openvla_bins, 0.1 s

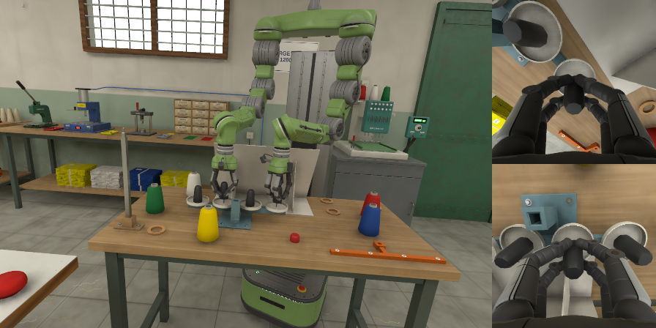R -84 105 981, -5 97 25, -100 -7 4, 3, tips 20 -10 145, 18 10 146, -18 11 146, -18 -14 146. L 118 117 972, -6 97 25, 68 -14 72, 2, tips 19 8 145, 18 -10 145, -18 -12 146, -18 13 146. Base. Camera 452, 6 -97 -25

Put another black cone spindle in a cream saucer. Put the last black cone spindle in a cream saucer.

127 130 129 128 128 128 0 128 128 128 128 128 128 128 128 128 128 128 128 128 130 128 128 128 128 0 128 128 128 128 128 128 128 128 128 128 128 128 128 128 128
